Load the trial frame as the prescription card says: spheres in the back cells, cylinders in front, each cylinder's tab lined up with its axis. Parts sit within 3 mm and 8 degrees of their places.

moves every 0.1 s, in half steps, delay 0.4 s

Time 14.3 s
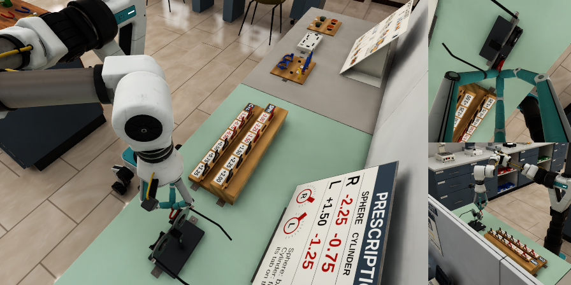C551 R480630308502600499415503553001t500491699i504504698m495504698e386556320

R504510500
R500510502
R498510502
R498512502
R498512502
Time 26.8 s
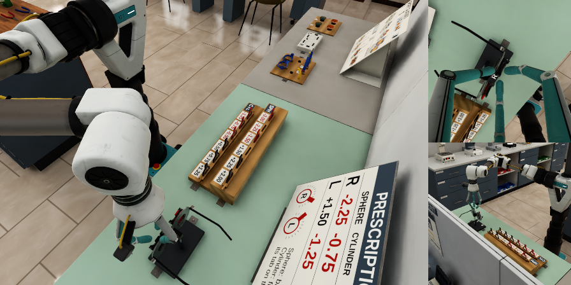C551 R472633292502600498415502553021t500483700i514508699m485509700e382563318

R551512617482498466500
R555516621495496470500
R559514622508494477500e522498496
R561516622514494482500e538488496
R561516622519494486500e548482497
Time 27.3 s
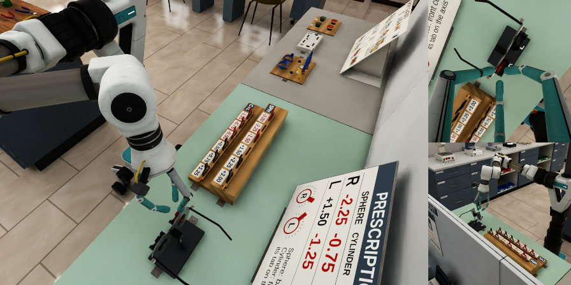C551 R481630308515598485417521552021t500483700i514508699m485509700e378563319

R561518622521492488500e552486496
R561516620523492487500e556490498
R561516620523492487500e558496498
R561516620523492487500e562498499
R561516620523492487500
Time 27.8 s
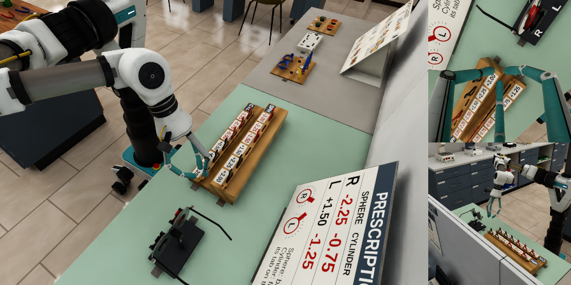C551 R496634335534593486421537550021t500483700i514508699m485509700e384562318

R563516620523492487500
R563516620523494489500
R563516620521494490500e581510507
R563518620521494492500e586514511
R563516620520494500500e599502521
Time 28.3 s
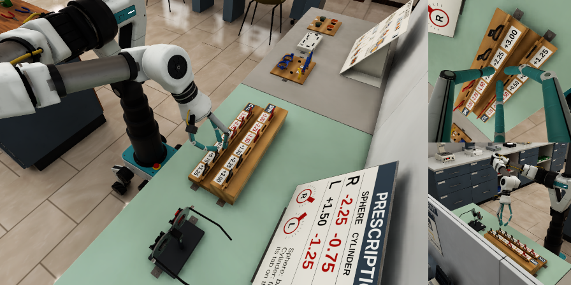C551 R510638362542591502422535551021t500483700i514508699m485509700e399560318

R565516618522496514500e617492536
R566514612519496528500
R566516606514498539500
R561520602510498541500
R555530601506500536500e629502581
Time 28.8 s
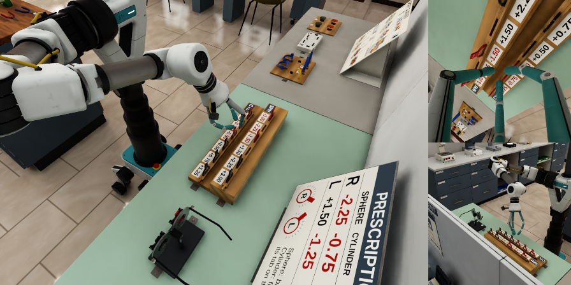C551 R524642388547587518421532553021t500483700i514508699m485509700e419561321

R543538584505500526500e602514567
R526542556
R511534527500500504500
hold
hold
